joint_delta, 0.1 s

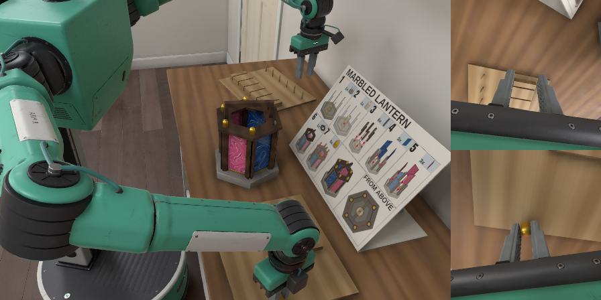R joints 99 52 -122 85 -81 67 -105, 637 -405 43, 0 0 -100, 71 70 0, 15. L joints 109 42 -113 88 -75 81 -7, 652 273 195, -1 0 -100, -75 -66 1, 33. Torso joints 607. Base. Camera 599 -825 740, -14 77 -63, 98 18 1

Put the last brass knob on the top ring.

R539488500538509527543485 L499500500500500499500500 T501 B500500500
